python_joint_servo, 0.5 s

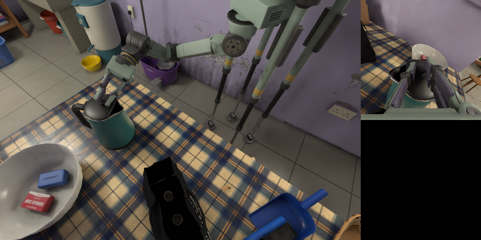R joints 52 62 -56 116 -118 60 -13, 841 93 232, 75 58 -32, 66 -65 38, 22. Torso joints 596. Camera 777 558 675, -24 -51 -82, -90 43 0
arm.servo_j([0.910, 1.085, -0.976, 2.026, -2.063, 1.048, -0.232])
arm.gripper.move(0.022)
torso.move(0.596)

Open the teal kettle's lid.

arm.servo_j([0.909, 1.082, -0.975, 2.027, -2.063, 1.047, -0.227])
arm.gripper.move(0.017)
